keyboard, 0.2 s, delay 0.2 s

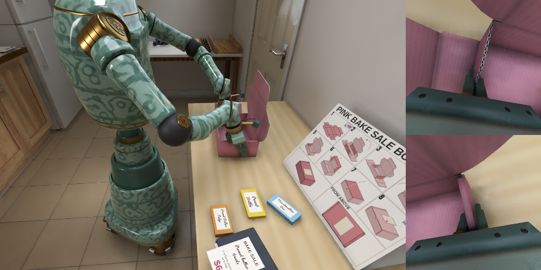R 180 582 706, 37 93 -3, 1 -4 -100, 12. L 153 584 946, 29 96 1, 2 0 -100, 2. Base. Camera 603, 1 57 82, 100 -1 0

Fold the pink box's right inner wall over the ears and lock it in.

R> r2 x2 L> x2
